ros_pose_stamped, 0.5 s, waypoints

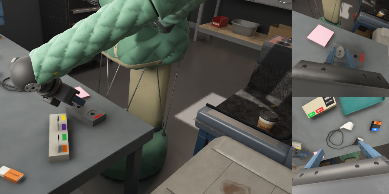R 695 61 239, 0 0 -100, 0 -100 0, 110. L 593 390 49, -71 -18 -69, -24 97 -1, 29. Camera 959 1038 503, -62 -60 -50, -73 68 9
right_pose: {position: {x: 0.6954, y: 0.0614, z: 0.2391}, orientation: {x: 1.000, y: 0.000, z: -0.001, w: 0.001}}
right_gripper: {position: 0.1100}
left_pose: {position: {x: 0.5926, y: 0.3895, z: 0.0492}, orientation: {x: 0.106, y: -0.912, z: 0.054, w: 0.393}}
left_gripper: {position: 0.0290}

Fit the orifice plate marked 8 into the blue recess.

right_pose: {position: {x: 0.6951, y: 0.0607, z: 0.2395}, orientation: {x: 1.000, y: 0.000, z: -0.001, w: 0.001}}
left_pose: {position: {x: 0.5914, y: 0.3908, z: 0.0390}, orientation: {x: 0.119, y: -0.912, z: 0.062, w: 0.387}}
left_gripper: {position: 0.0212}
